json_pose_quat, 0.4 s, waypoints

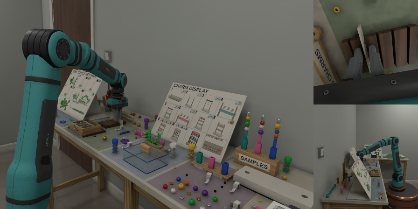R 663 275 834, 0 0 -100, -100 9 0, 14. Base. Camera -167 -714 1233, 74 63 -23, 65 -76 5
{"arm": {"position": [0.663, 0.275, 0.834], "rotation": [0.000, -0.675, 0.738, 0.000], "gripper": 0.014}, "base": [0.000, 0.000, 0.000]}

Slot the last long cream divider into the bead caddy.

{"arm": {"position": [0.663, 0.275, 0.837], "gripper": 0.000}}
